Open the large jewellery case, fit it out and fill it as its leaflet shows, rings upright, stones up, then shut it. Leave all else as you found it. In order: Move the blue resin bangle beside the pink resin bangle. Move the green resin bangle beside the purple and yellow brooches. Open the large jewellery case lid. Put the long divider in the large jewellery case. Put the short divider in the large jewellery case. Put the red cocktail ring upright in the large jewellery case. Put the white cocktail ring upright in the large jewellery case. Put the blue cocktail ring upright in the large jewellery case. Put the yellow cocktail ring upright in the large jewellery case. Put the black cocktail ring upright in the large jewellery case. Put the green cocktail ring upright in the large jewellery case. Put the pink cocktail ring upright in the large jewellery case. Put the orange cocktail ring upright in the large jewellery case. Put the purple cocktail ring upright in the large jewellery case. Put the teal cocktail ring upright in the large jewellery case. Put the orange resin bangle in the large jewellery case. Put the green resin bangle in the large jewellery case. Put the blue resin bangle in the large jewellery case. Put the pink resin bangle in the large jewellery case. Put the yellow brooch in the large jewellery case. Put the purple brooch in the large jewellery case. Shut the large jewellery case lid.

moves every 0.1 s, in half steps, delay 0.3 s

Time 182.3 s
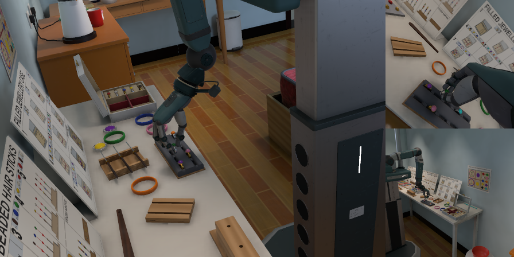C528 R472634485500600500407500462007t515536624i524557625m506559625e496493499

hold
R478492500501502502500
R454484499499504503500
R433478499499506503500
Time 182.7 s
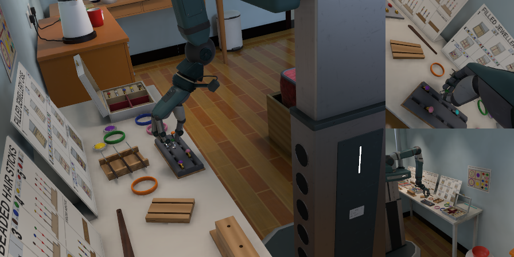C528 R472631485500600500407500462007t515536624i524557625m506559626e496491499

R422476499499506503500
R431478499500506504500
R452484500
R477492501499502503500
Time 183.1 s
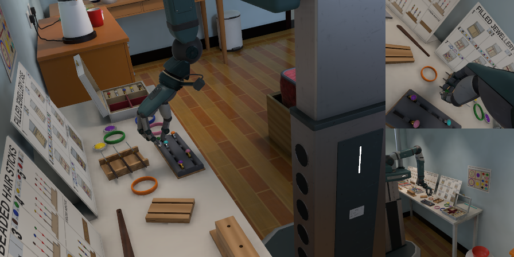C528 R461628485499600500406498465007t515536624i524557625m506559625e496488501

hold
hold
hold
hold
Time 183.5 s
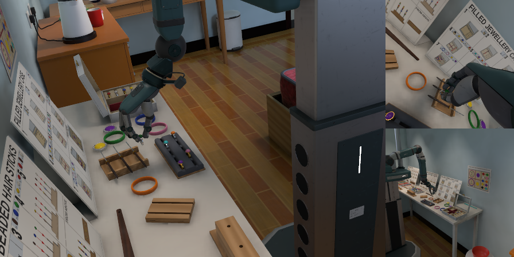C528 R452625485497600499405496468007t515536624i524557625m506559625e496487503

R500500500
B504500500
B511500500
B520500500
B528500500
B536500500
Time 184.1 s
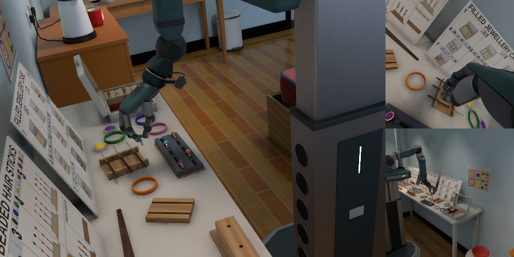C528 R452625485496600499405496468007t515536624i524557625m506559625e495487504

B542500500
B549500500
B554500499
B559500499
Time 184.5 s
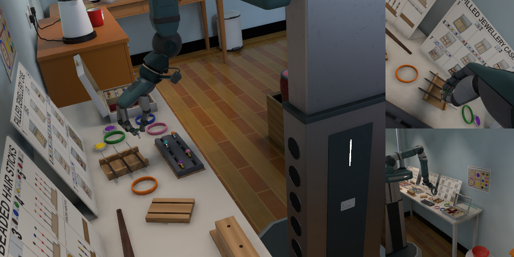C528 R448625496496600499405496468007t515536624i524557625m506559625e492487515

B563500500
B567500500
B569500500
B571500499
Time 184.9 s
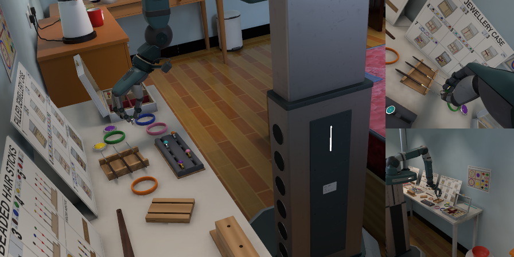C528 R441625518496600499405496468007t515536624i524557625m506559625e484487537

B571500499
B571500500
B569500500
B566500500
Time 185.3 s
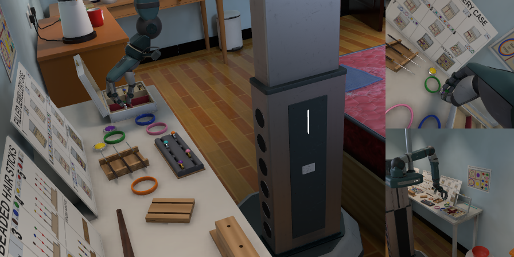C528 R431625546496600499405496468007t515536624i524557625m506559625e475487565

B563500500
B559500500
B554500499
B548500499
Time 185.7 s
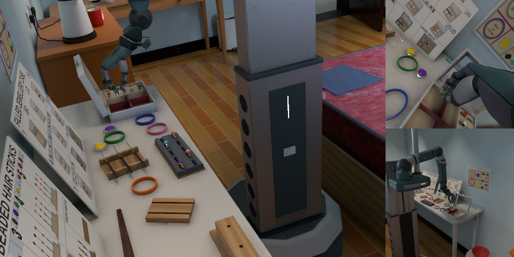C528 R422625575496600499405496468007t515536624i524557625m506559625e465487594

B542500500
B535500500
B528500500
B520500500
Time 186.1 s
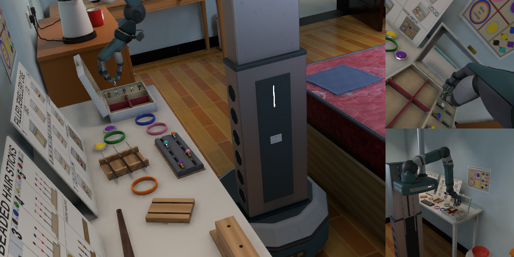C528 R414625598496600499405496468007t515536624i524557625m506559625e457487616

B512500500
hold
hold
R486510497 B500500500
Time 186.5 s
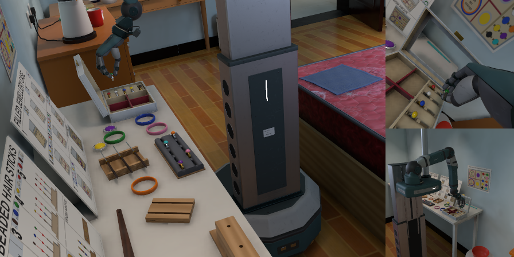C528 R410625610496600499405496468007t515536624i524557625m506559625e453487628

R471520497
R464524497500502500500
R471520497
R484510498
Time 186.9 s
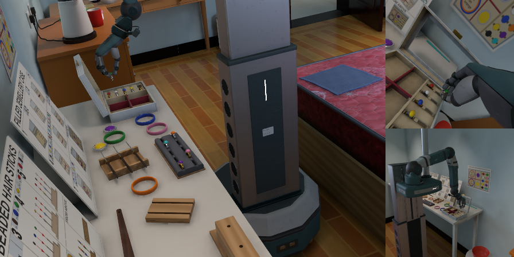C528 R409626611496600499405496468007t515536624i524557625m506559625e452488629

R496502500
hold
hold
R500516500t500503500m500498499
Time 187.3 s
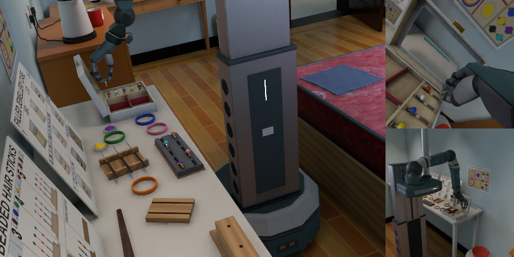C528 R403630610497600499405496469007t515536624i524557625m506559625e451493630

R500532500t500504499m500497498
R501536502t500505499
R501530502i499498500
R502522499
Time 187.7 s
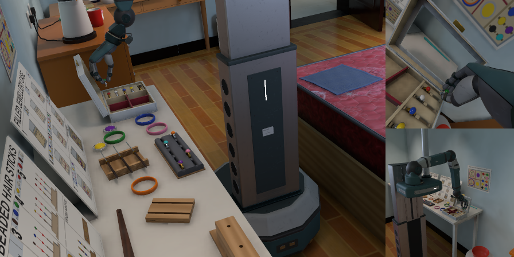C528 R402631610496600499405496469007t515536624i524557625m506559625e451494630

R502516499
R503514501
R500512500t500503499i500498499
R500508500m500498500
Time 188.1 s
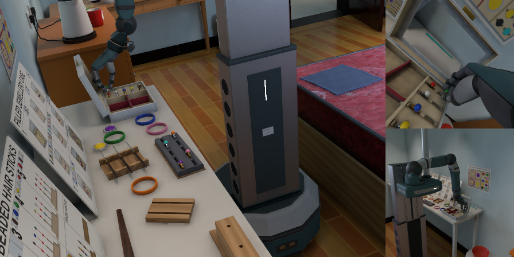C528 R402638610497600499405496469006t515536624i524557626m506558625e450501630

Rm500499500
hold
Rm500498499
Rt500503499m500499499
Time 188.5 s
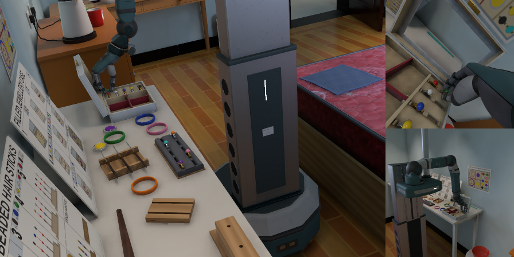C528 R403641610496600499405496469006t515536624i524557626m506558625e449503629

Rt500501500i500499500m500499500
Rt500499500i500501500m500501500
Rt500497500i500503500m500503500
Rt500496500i500504500m500504500
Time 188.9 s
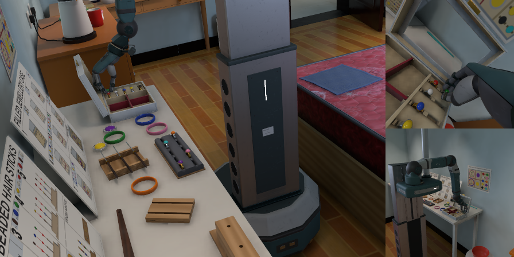C528 R403641610496600499405496469007t515536624i524557625m506558625e449503629

Rt500497500
Ri500503500m500501500
hold
Ri500501500
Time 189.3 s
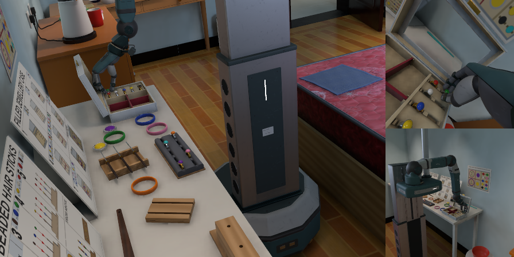C528 R403641610496600499405496469011t515533624i524559625m506560625e449503629

Rm500501501
R500498500
R500490500
R500482500
R500468500
R500456500
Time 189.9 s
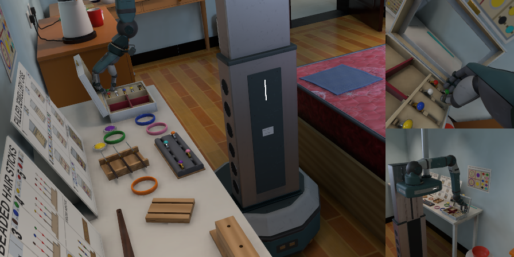C528 R403641610496600499405496469015t515532624i524562625m506561625e449503629

R500456500
R502466499
R502482499
R500494500
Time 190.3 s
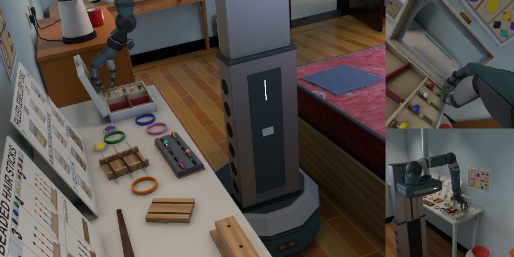C528 R402634610496600499405496469015t515532624i524562625m506562626e450497630

hold
hold
R519500503
R541502505499498498500
R561502508
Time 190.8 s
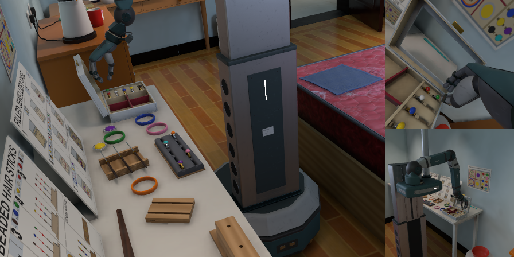C528 R403629610496600499405496469015t515532624i524562625m506562626e451492630

R577502510501496497500
R584504512501496497500
R586504511501496497500
R584504510501496497500
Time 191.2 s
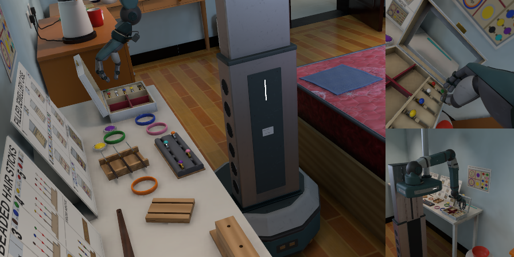C528 R411630611497600499405497468015t515532624i524562625m506562626e452491629

R576504508501496497500
R559504507501496497500
R538502504
R520502501
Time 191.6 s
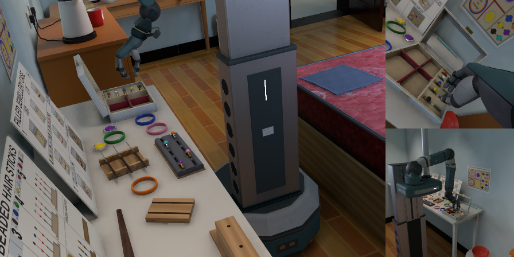C528 R429630614499600499406498465015t515532624i524562625m506562626e453490627

hold
R502500499
hold
hold
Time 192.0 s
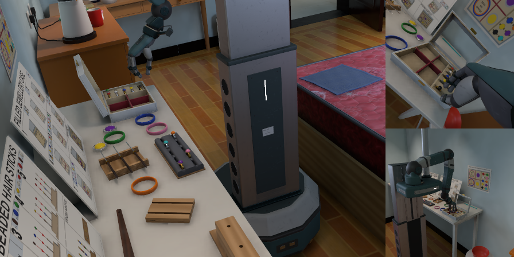C528 R438631615500600500407500463015t515532624i524562625m506562626e453491625

B496500500
B489500500
B480500500
B472500500
B465500500
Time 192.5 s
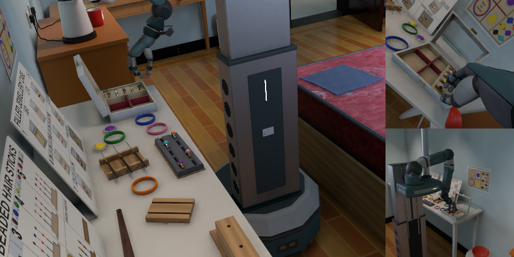C528 R438631614500600499407500463015t515532624i524562625m506562626e453491624

B458500500
B451500500
B446500499
B441500499
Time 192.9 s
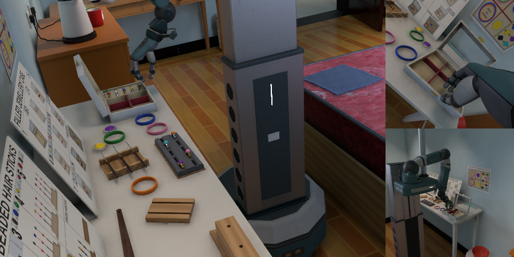C528 R443631601500600499407500463015t515532624i524562625m506562626e457491614

B437500500
B434500500
B431500500
B429500499
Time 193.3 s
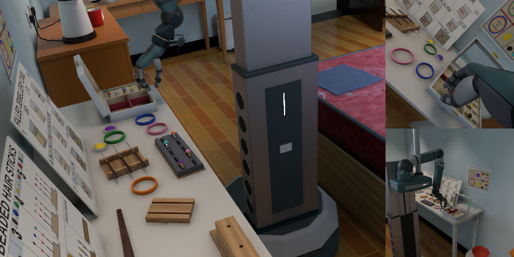C528 R450631579500600500407500463015t515532624i524562625m506562626e464491592

B429500499
B430500500
B431500500
B433500500
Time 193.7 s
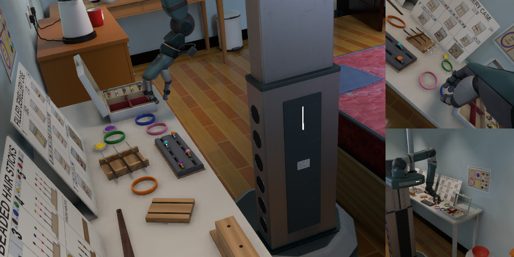C528 R460631550500600500407500463015t515532624i524562625m506562626e474491564

B436500500
B440500500
B445500499
B451500499
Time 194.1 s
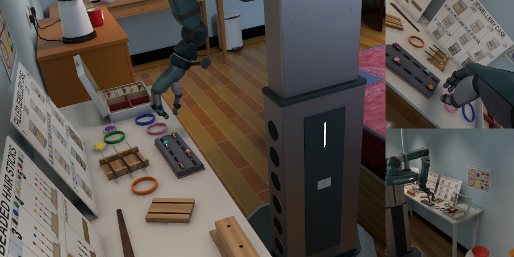C528 R469631522500600500407500463015t515532624i524562625m506562626e483491535

B458500500
B465500500
B472500500
B479500500
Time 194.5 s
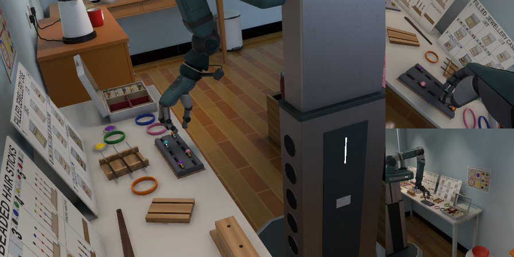C528 R477631500500600500407500463015t515532624i524562625m506562626e491491512

B487500500
hold
hold
R499502503 B500500500
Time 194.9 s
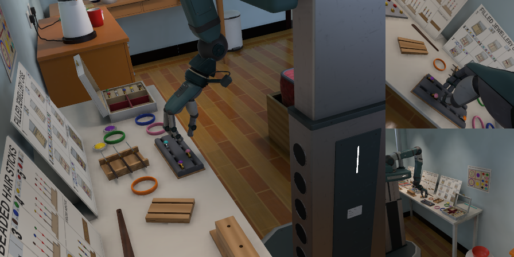C528 R480631489500600500407500463015t515532624i524562625m506562626e495491500

R503518501
R504534499
R502542499500500500500
R501542502
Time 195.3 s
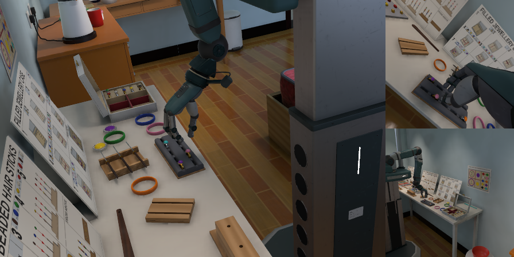C528 R480632489500600500407500464015t515532624i524562625m506562626e495491499

R503534501
R502522499
R500510500
hold
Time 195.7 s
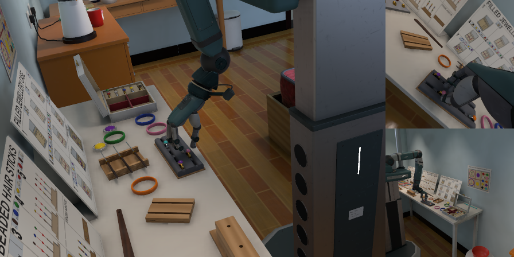C528 R481641489500600500407500464015t515532624i524562625m506562626e494500498

R500500500
hold
Rt500505500i500495500m500495500
Rt500503499i500498499m500498499
Rt500504500i500496500m500496500
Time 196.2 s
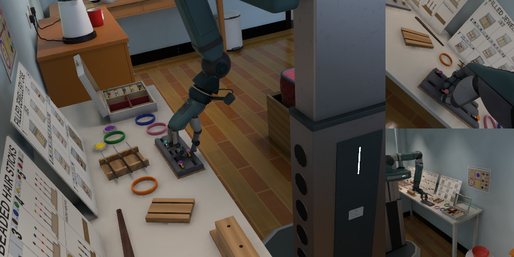C528 R481643489500600500407500464015t515532624i524562625m506562626e494503498

Rt500503499m500498499
hold
Ri499498499
hold
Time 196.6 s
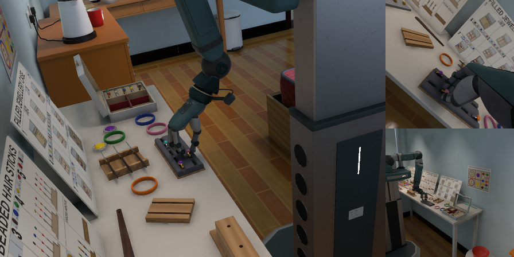C528 R481643489500600500407500464009t515535624i524559625m506559625e494503498

hold
R500490500
R500478500
R500466500
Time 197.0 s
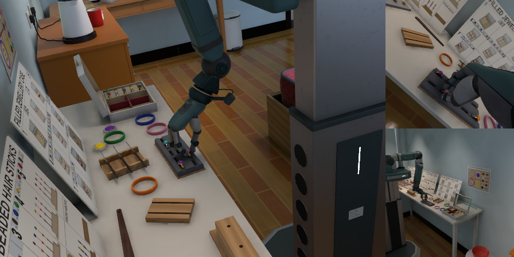C528 R481643489500600500407500464007t515536624i524558625m506558625e494503498

R502460499
R500460500
R500466500
R501480502
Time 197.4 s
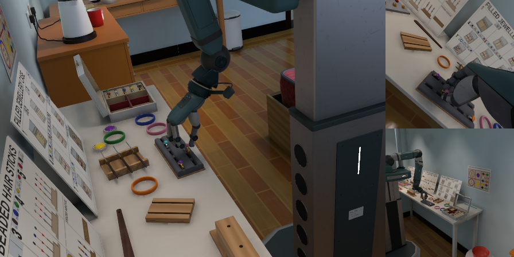C528 R481637489500600499407500464007t515535624i523558625m506558625e494499498

hold
hold
hold
R479498495
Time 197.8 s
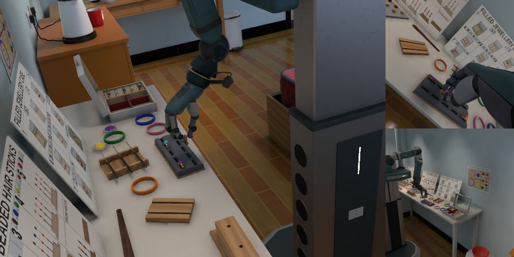C528 R481631489500600500407500464007t515535624i523558625m506558625e495492499

R456496492500502500500
R432496491500504500500
R415496491500504500500t500503500i501500500
R411496492500506500500
R413496494
